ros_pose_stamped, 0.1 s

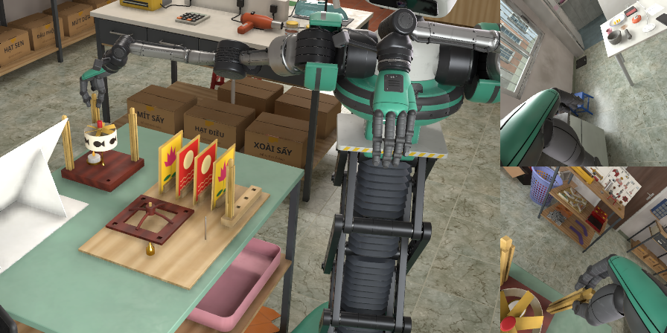R -202 -882 191, 1 -2 -100, -31 -95 1, 14, tips 15 32 125, 24 60 126, 6 61 126, -10 43 56, -22 42 51. L 488 -92 483, 0 0 -100, -100 0 0, 96, tips 15 12 123, 21 -106 124, 4 -106 125, -13 -107 122, -28 -104 102. Base. Camera 1599 -229 1056, -86 -8 -50, -11 99 3
right_pose: {position: {x: -0.2024, y: -0.8824, z: 0.1911}, orientation: {x: 0.988, y: -0.154, z: 0.006, w: 0.008}}
right_gripper: {position: 0.0137}
right_thumb: {thumb_x: 0.0149, thumb_y: 0.0319, thumb_z: 0.1247}
right_index: {index_x: 0.0237, index_y: 0.0603, index_z: 0.1257}
right_middle: {middle_x: 0.0060, middle_y: 0.0610, middle_z: 0.1256}
right_ring: {ring_x: -0.0100, ring_y: 0.0434, ring_z: 0.0557}
right_little: {little_x: -0.0219, little_y: 0.0419, little_z: 0.0506}
left_pose: {position: {x: 0.4883, y: -0.0917, z: 0.4827}, orientation: {x: 0.707, y: -0.707, z: -0.001, w: 0.002}}
left_gripper: {position: 0.0960}
left_thumb: {thumb_x: 0.0150, thumb_y: 0.0120, thumb_z: 0.1231}
left_index: {index_x: 0.0211, index_y: -0.1057, index_z: 0.1242}
left_middle: {middle_x: 0.0039, middle_y: -0.1062, middle_z: 0.1253}
left_ring: {ring_x: -0.0126, ring_y: -0.1069, ring_z: 0.1215}
left_little: {little_x: -0.0282, little_y: -0.1044, little_z: 0.1022}
base: {forward: 0.0000, left: 0.0000, turn_left: 0.000}

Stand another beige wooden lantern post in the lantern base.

right_pose: {position: {x: -0.2024, y: -0.8826, z: 0.1810}, orientation: {x: 0.988, y: -0.154, z: 0.006, w: 0.008}}
right_gripper: {position: 0.0000}
right_thumb: {thumb_x: 0.0172, thumb_y: 0.0409, thumb_z: 0.1223}
right_index: {index_x: 0.0225, index_y: 0.0543, index_z: 0.1236}
right_middle: {middle_x: 0.0059, middle_y: 0.0588, middle_z: 0.1248}
right_ring: {ring_x: -0.0101, ring_y: 0.0437, ring_z: 0.0555}
right_little: {little_x: -0.0215, little_y: 0.0419, little_z: 0.0506}
left_pose: {position: {x: 0.4884, y: -0.0918, z: 0.4826}, orientation: {x: 0.707, y: -0.707, z: -0.001, w: 0.002}}
